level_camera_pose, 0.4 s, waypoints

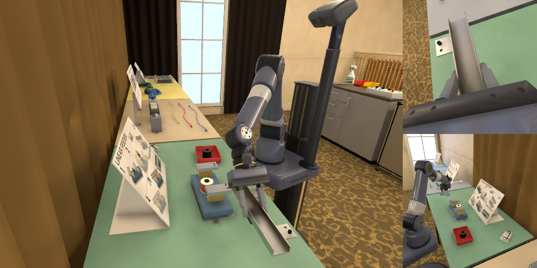R 156 443 516, 15 74 -65, -97 0 -23, 45. Base. Camera 586, 1 38 93, 100 -2 0
R539611379515574435403500477045 B500500500

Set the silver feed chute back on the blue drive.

R521611415515574435403500477035
